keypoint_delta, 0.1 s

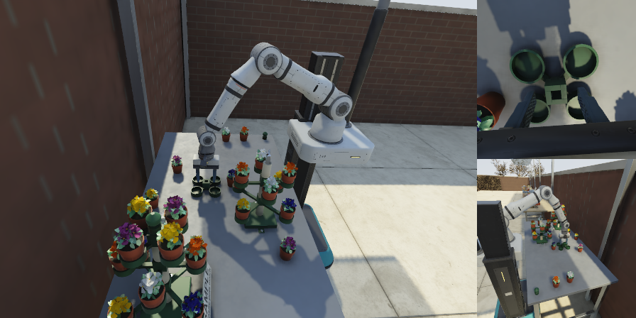R -97 714 891, 0 100 0, -100 0 -7, 60. Base. Camera 1506, 4 55 83, 100 -7 0

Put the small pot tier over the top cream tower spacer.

R500512500500500500500500500 B500500500
